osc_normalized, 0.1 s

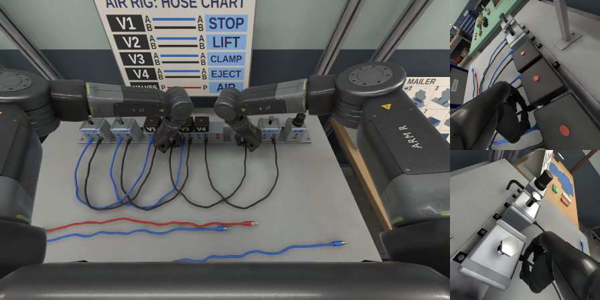R 460 -79 892, -4 18 -98, -6 -98 -17, 0, tips 15 38 106, 19 53 109, 7 46 63, -10 44 56, -23 42 50. L 454 199 893, -5 -18 -98, 10 -98 18, 0, tips 15 -37 107, 19 -52 108, 6 -45 62, -10 -43 56, -22 -42 51. Base. Head 0 54. Camera 73 1 1423, 57 0 -82, 0 -100 0

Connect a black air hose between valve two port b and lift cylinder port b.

[-0.003, 0.000, 0.001, 0.000, 0.000, 0.000, 1.00, 0.000, 0.000, 0.000, 0.000, 0.000, 0.000, 0.000, 0.000, 0.000, 0.000, 0.000, 0.000, 0.000, 0.000, 0.000, 0.014, -0.002, 0.005, 0.000, 0.000, 0.000, 0.99, 0.000, 0.005, 0.006, 0.000, 0.000, 0.000, 0.000, 0.000, 0.000, 0.000, 0.000, 0.000, 0.000, 0.000, 0.000, -0.002, 0.000, 0.002, 0.000, 0.000]
